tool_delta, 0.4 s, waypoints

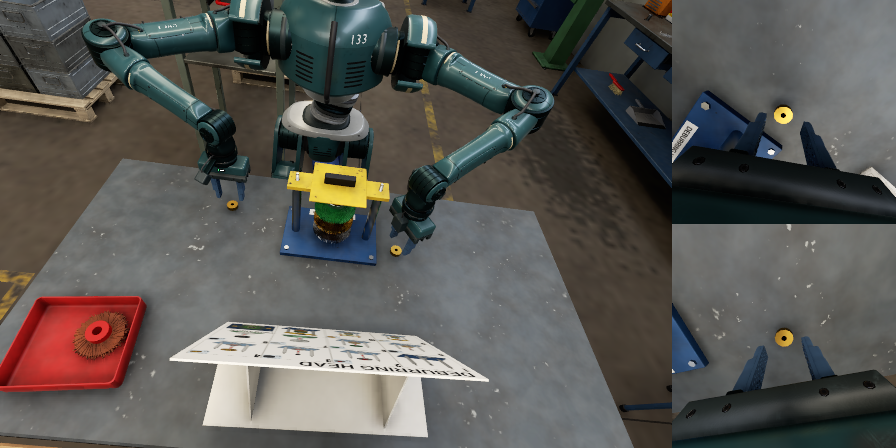R -207 655 600, 0 100 0, -100 0 7, 49. L 245 658 483, 0 100 0, 45 0 -89, 49. Base. Camera 713, 9 78 62, 99 -12 0

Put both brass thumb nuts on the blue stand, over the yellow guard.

R500500540500500500500 L499499538 B500500500
